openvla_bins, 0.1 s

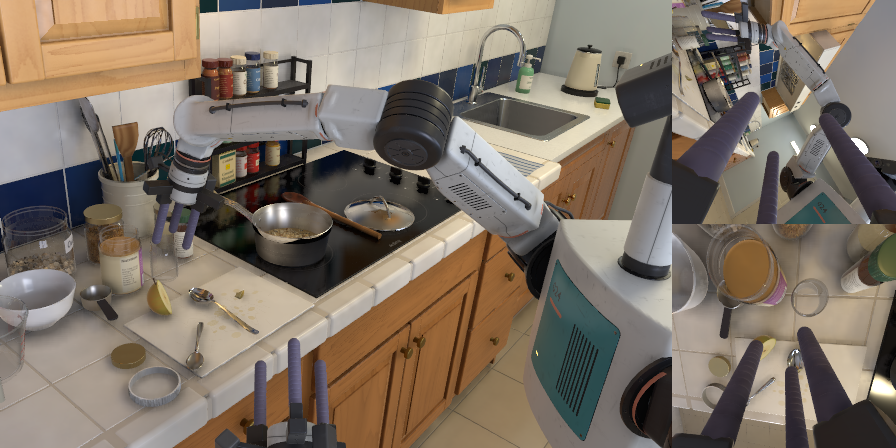R -317 24 1199, -33 83 45, -17 -52 84, 49. L -62 192 866, -6 -82 57, 12 -58 -81, 82. Camera 1618, 8 -89 -44

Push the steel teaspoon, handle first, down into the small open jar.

135 139 114 124 132 124 98 128 128 128 128 128 128 180
